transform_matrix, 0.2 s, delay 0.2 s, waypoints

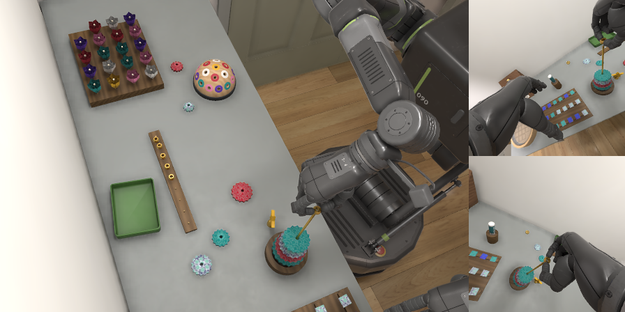R 574 61 276, 7 12 -99, 93 -37 2, 3, tips 17 33 106, 18 59 107, 7 43 69, -10 41 61, -21 40 55. L 534 277 293, -2 -8 -100, -98 20 0, 96, tips 15 12 123, 21 -106 124, 4 -106 125, -13 -107 122, -28 -104 102. Camera 901 168 978, -34 -34 -88, -82 56 9
right matrix: 0.368 0.927 0.075 0.574 0.919 -0.375 0.121 0.061 0.140 0.024 -0.990 0.276; gripper: 0.003; thumb: 0.017 0.033 0.106; index: 0.018 0.059 0.107; middle: 0.007 0.043 0.069; ring: -0.010 0.041 0.061; little: -0.021 0.040 0.055
left matrix: -0.202 -0.979 -0.017 0.534 -0.976 0.203 -0.083 0.277 0.085 0.000 -0.996 0.293; gripper: 0.096; thumb: 0.015 0.012 0.123; index: 0.021 -0.106 0.124; middle: 0.004 -0.106 0.125; ring: -0.013 -0.107 0.122; little: -0.028 -0.104 0.102

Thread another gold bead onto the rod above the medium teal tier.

right matrix: 0.369 0.927 0.075 0.574 0.919 -0.375 0.124 0.061 0.143 0.023 -0.989 0.276; gripper: 0.002; thumb: 0.017 0.034 0.106; index: 0.018 0.057 0.106; middle: 0.006 0.043 0.069; ring: -0.010 0.040 0.062; little: -0.021 0.039 0.056
left matrix: -0.197 -0.980 -0.014 0.534 -0.976 0.198 -0.085 0.277 0.086 -0.003 -0.996 0.293
